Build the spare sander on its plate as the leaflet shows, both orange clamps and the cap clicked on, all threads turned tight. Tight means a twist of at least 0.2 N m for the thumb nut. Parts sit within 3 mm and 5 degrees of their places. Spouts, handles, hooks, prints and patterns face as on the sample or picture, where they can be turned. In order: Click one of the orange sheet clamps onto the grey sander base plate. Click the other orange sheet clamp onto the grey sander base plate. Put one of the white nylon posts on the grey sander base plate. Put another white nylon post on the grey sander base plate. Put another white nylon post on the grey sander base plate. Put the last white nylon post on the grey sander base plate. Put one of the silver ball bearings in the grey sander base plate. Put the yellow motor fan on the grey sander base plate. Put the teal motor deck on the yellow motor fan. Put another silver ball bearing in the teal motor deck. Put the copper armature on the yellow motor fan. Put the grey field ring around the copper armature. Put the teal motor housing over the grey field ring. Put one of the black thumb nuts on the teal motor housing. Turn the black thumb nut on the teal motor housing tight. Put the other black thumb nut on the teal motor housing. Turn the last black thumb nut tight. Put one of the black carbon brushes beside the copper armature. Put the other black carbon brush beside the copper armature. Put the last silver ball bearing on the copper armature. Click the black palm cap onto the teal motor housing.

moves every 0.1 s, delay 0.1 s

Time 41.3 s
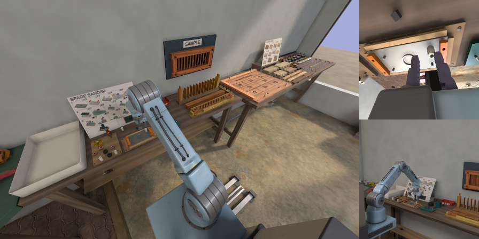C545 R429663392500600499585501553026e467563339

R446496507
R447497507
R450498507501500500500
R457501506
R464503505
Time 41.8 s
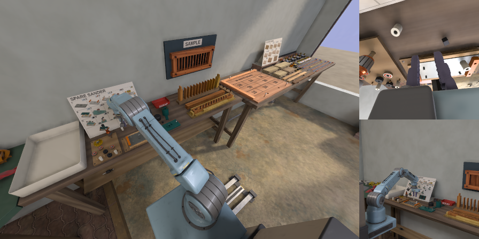C545 R401661396501600500585500553026e453580339

R468506505
R477511503
R486517501
R494512501
R498505501
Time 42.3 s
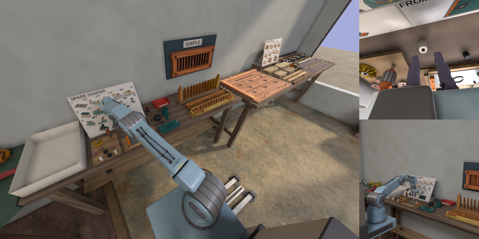C545 R389667398501600500584500554026e446601341

hold
hold
hold
hold
R500505500
R500511501
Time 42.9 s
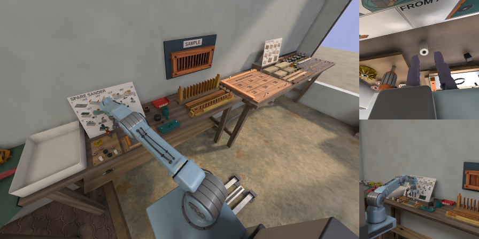C545 R389667398500600500584500554026e446602342

R500514501
R500512501500500500475
R501508500
R501503501
hold
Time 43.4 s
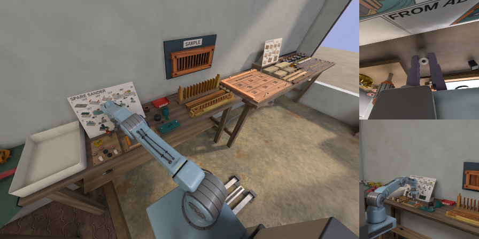C545 R389673398500600500584500554015e446605342

hold
hold
hold
hold
R501492500
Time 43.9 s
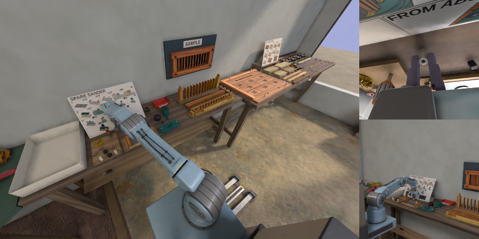C545 R389673398500600500584500554014e446606342

R502483499
R507479493
R513482487
R518483483
R523489479
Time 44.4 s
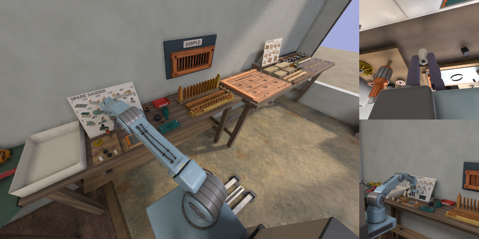C545 R393665395500600500584500553014e447593340

R527495476
R530497473
R533498471
R529501474
R520505482
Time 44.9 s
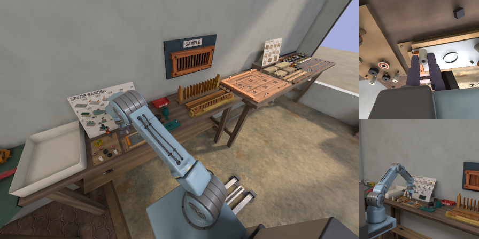C545 R409662381500600500585500553014e455568332

R510507491
R504504497
hold
R500500500
hold
R500502500
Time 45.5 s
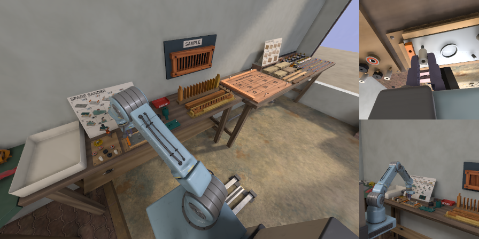C545 R413664377500600500585500553014e457564330

R500507500
R500509500
R500508500
R500508500
R500508500
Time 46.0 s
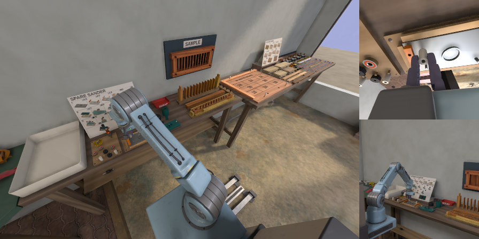C545 R413667377500600500585500553014e456565330

R500509500
R500510500
R500509500
R500508500
R500506500
R500504500
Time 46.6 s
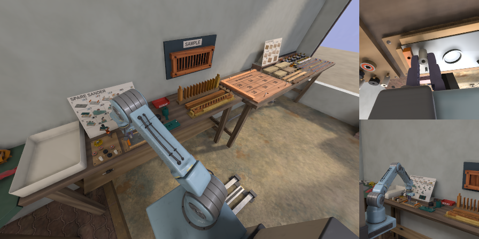C545 R412669377500600500585500553014e455567331

R500503500
R500502500
hold
hold
R500501500500500500510
R499500499
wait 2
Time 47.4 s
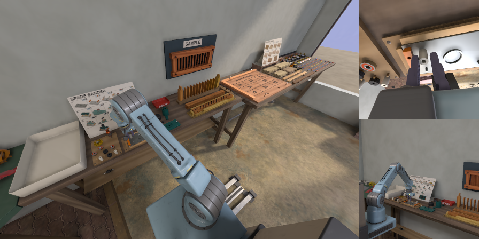C545 R413669377500600500585500553024e455567331

hold
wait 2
R499491500
R497484496
R491483482
R483489467
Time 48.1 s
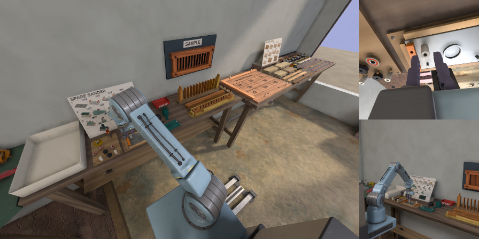C545 R411665375500600500585500553025e456565329

R479493458
R478496456
R478498456
R480500459
R485504470
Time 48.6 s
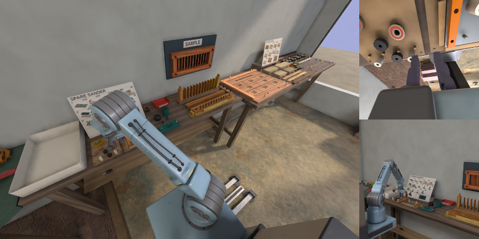C545 R400662353500600501585500553025e451560316

R492508483
R496508493
hold
hold
hold
hold
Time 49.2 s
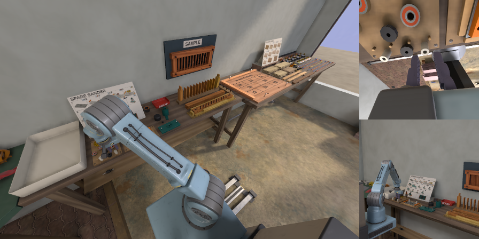C545 R396664346500600500585500553025e448561311

R501505501
R501511501
R501514501
R500512501500500500476
R501508501
R501503501
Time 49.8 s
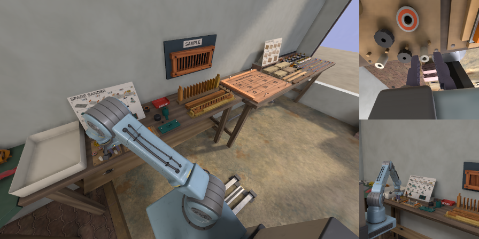C545 R397669347500600500585500553023e446563313

R501500501
hold
hold
hold
hold
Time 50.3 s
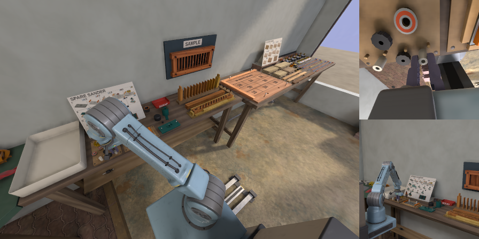C545 R397670347500600500585500553014e446564313

hold
R500491500
R503481502
R514475510
R526477520e519482505
R535486528
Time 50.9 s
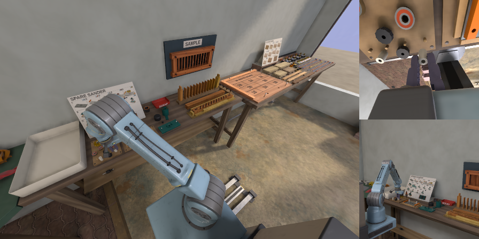C545 R399663349500600501585500553014e450559313

R539497531
R541502533
R541503532
R540502532
R540502532
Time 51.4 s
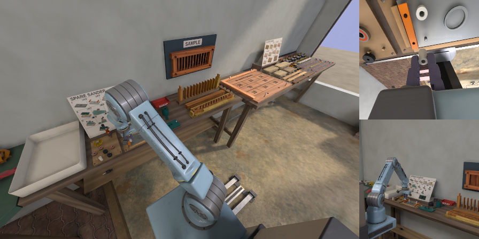C545 R421660365500600500585500553014e461553322

R540502531
R538503530
R528506522
R517508513
R508506506
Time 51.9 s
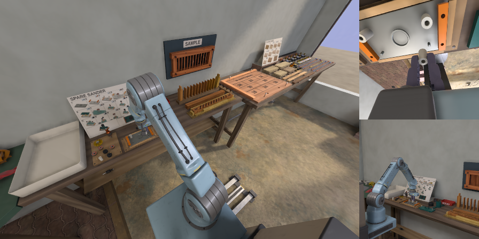C545 R441662380500600500585500553014e471553332

hold
hold
hold
hold
R500504500
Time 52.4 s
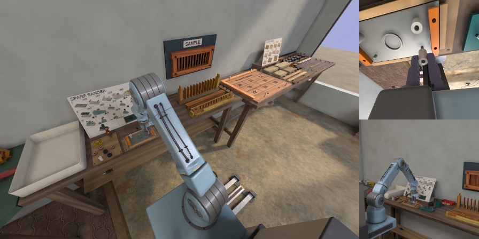C545 R443664382500600500585500553014e472554334

R500508499
R501509499
R500508499
R500508500
R500509500
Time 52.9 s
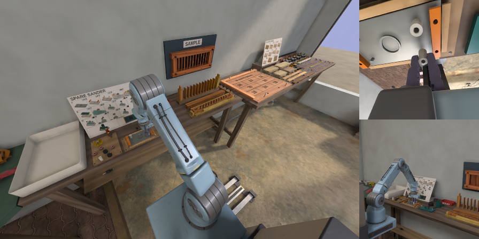C545 R443667382500600500585500553014e471555335

R500509500
R500510500
R500508500
hold
R500505500
R500503500
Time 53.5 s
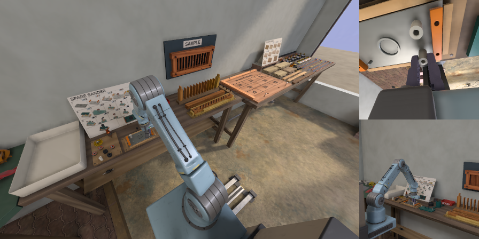C545 R443669382500600500585500553014e471557336

R500502500
hold
hold
R499501500500500500511
R499500499
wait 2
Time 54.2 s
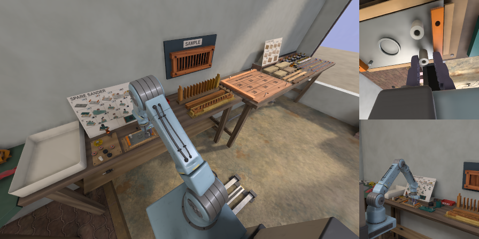C545 R443669381500600500585499553025e471557336

hold
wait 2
R499491500
R496483497
R483484487
R470490478
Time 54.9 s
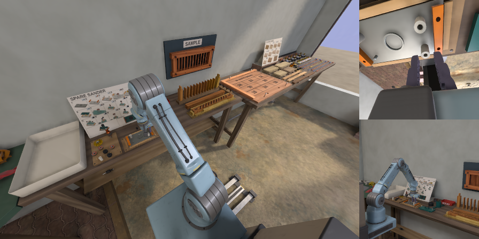C545 R441664380500600500585500553025e471554334

R461495472
R459497470
R459499470
R459499469
R459499469
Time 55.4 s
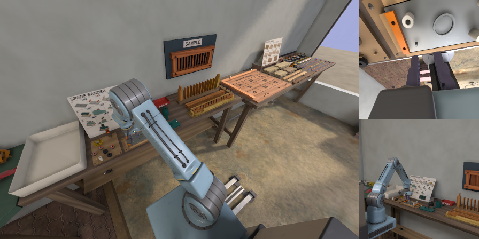C545 R420662365500600501585499553025e461554323

R459499469
R459500470
R459499470
R459499470
R460499471
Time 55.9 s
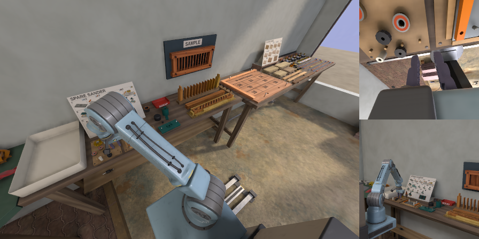C545 R397661349500600501585499553025e450559313

R461500471
R463501472
R474505481
R485509490
R494508495
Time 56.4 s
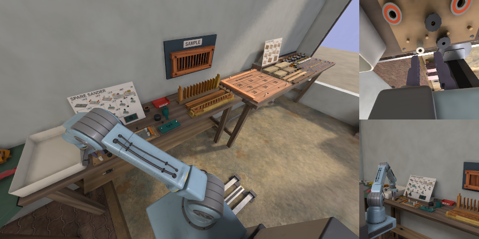C545 R379663336500600501585499553025e440567304

hold
hold
R500500501
R500501501
R500506501
R500511501
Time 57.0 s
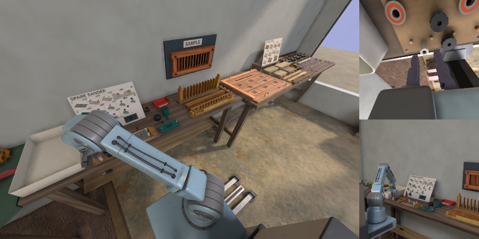C545 R378664335500600501585500553025e439569304

R500513501
R501512501499500500475
hold
R501503501
hold
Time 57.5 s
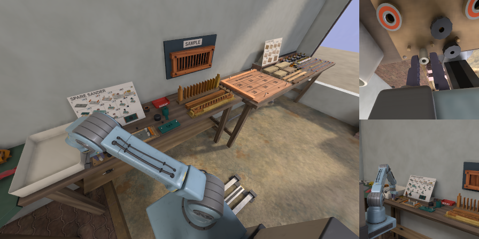C545 R379670336500600500585500553016e438572305

hold
hold
R501490500
R503479502
R516475512
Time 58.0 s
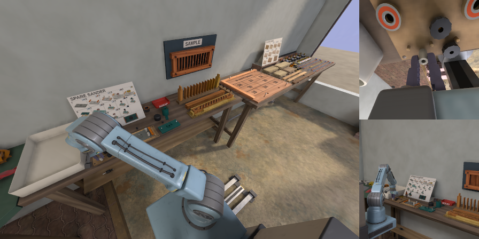C545 R379668336500600500585500553015e438571305

R530479524
R539489532
R542498534500500500500
R543503535
R544503534
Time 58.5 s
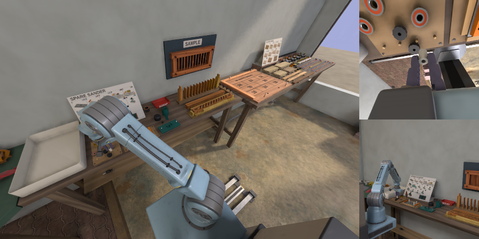C545 R395660348500600500585500553015e449560312

R543503533
R540503532
R530505525
R520508516
R509506507
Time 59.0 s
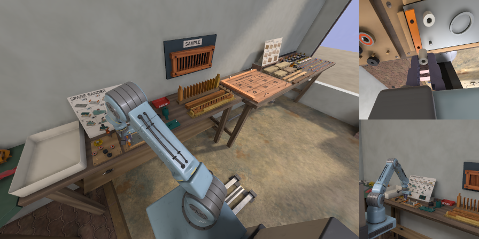C545 R417662365500600500585500553015e459556323

hold
hold
R500500500
R500501500
R500504500
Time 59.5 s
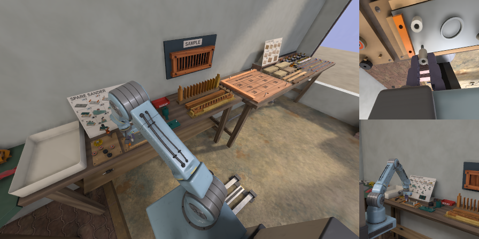C545 R419664367500600500585500553015e460556324

R499508501
R499509501
R500508500
R500507500
R500510500
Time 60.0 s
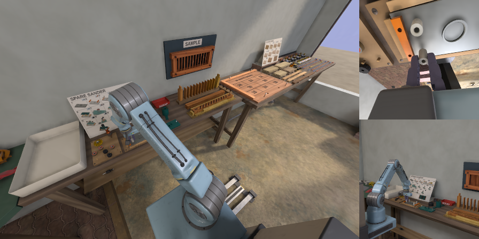C545 R419667367500600500585500553015e459558326

R500509500
R500509500
R500508500
hold
R500505500
R500503500
hold
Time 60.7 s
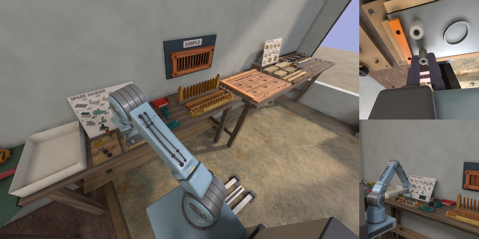C545 R419669367500600500585500553015e458560326

R500502500
hold
hold
R500501500499500500510
R499500499
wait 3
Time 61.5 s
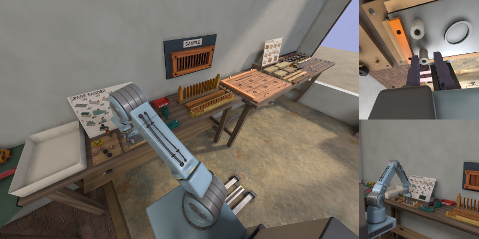C545 R419669367500600499585500553025e458560326

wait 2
R499490500
R496481499
R481480494
R465487488500500500514
R454496484
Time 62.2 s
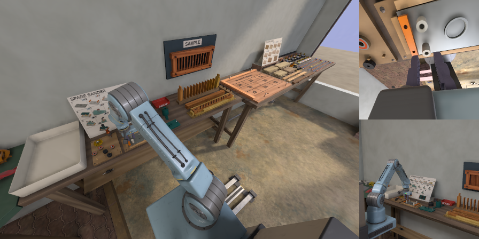C545 R415663366500600499585501553025e458557324

R452505484501500500500
R451510485
R454511485
R467512489
R480514494
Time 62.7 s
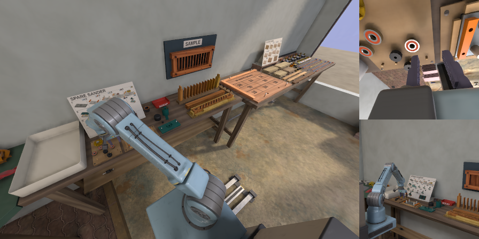C545 R390664358500600500585500553039e445569318

R492509498
hold
hold
hold
R501505500
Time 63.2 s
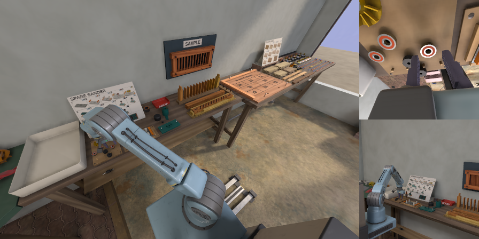C545 R385668356500600500585500553039e441574317

R501508501
R501510501
R500509501500500500461
R501505500
R501501501
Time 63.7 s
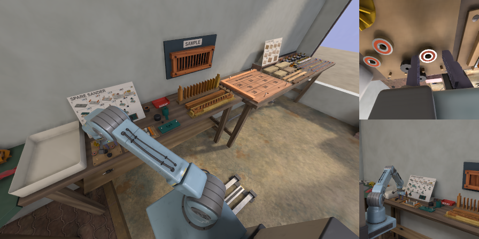C545 R385672356500600500585500553039e441576318

hold
hold
hold
hold
hold
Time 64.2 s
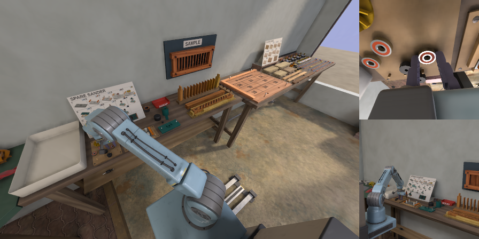C545 R385672357500600500585500553028e441576318

R501492501
R504483502
R514476507
R525474513e517475501
R535480519
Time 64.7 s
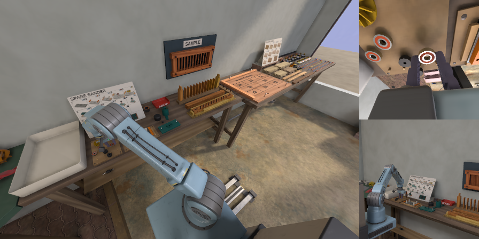C545 R388666358500600500585500553028e444571318

R539489522
R543494525
R543495524
R541498522
R539501522
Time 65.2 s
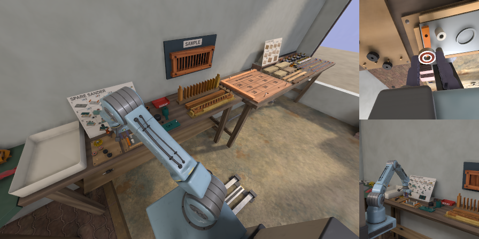C545 R409659370500600500585500553028e456560324

R534508519
R527516515
R516520509
R507518504
R501510500
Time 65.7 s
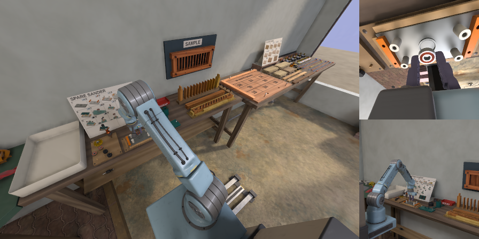C545 R426665378500600500585500553028e463559331

hold
R500500500
hold
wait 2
R501504500
R501508500
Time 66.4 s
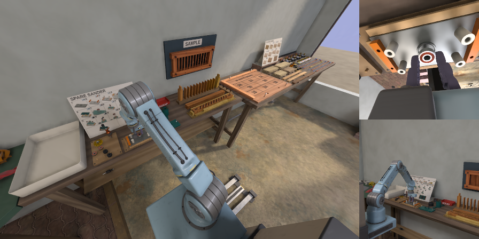C545 R426668379500600500585500553028e462561332

R500509500
R500507500
R500507500
R500510500
R500513500
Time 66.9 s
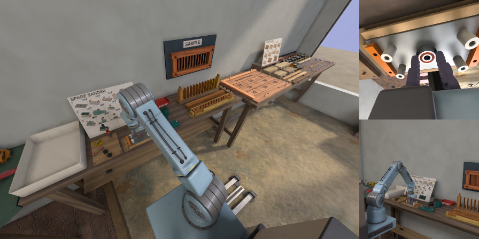C545 R426671379500600500585500553028e461562333

R500515500
R500515500
R500512500
R500507500
R501503500
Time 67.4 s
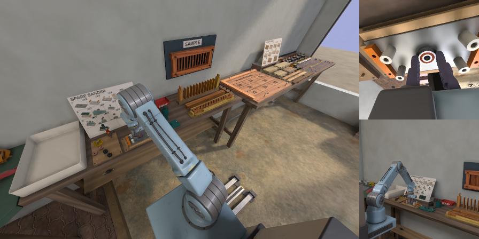C545 R426672379500600500585499553028e460563334

R501502500
hold
hold
R500501500499500500511
R499500499
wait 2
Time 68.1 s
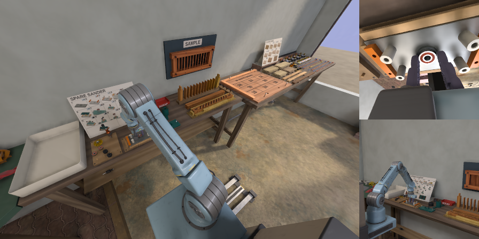C545 R426671378501600499585500553036e461563333

hold
hold
hold
R499491500
R495481499
R482472496
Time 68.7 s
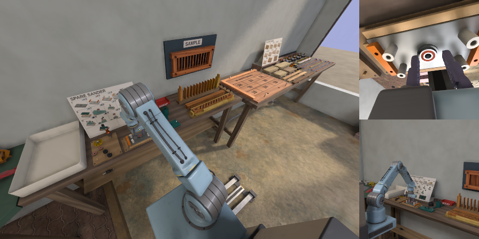C545 R426669378500600499585500553039e461562333

R469470492500500500524
R459474490
R454478490
R452481490
R452481489
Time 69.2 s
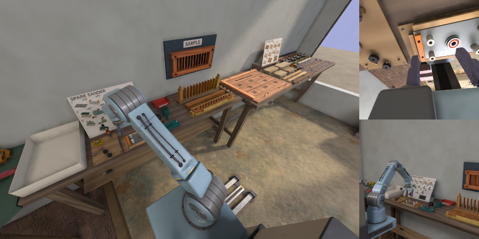C545 R406655374500600499585500553063e456561326

R452481490
R452483490
R454486490
R456488491
R463494493501500501500
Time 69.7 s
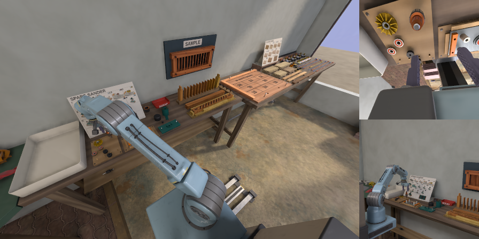C545 R380645369501600500585500553063e445573322

R471499494
R476500495
R478503497
R481506497
R488506498e491557509
